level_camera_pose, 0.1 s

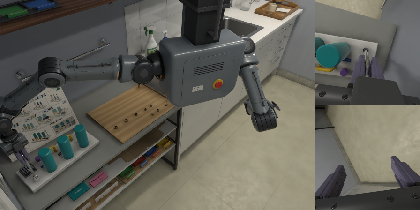R 721 1053 1138, 68 70 21, -65 71 -26, 94. L -614 922 692, 21 96 -17, -64 0 -77, 15. Base. Camera 1118, 0 65 76, 100 0 0
R680763535568570521435571474094 L347731423521596483436500423015 B500500500

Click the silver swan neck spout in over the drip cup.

R681763535568570521435571474094 L348734423522596483436501423000
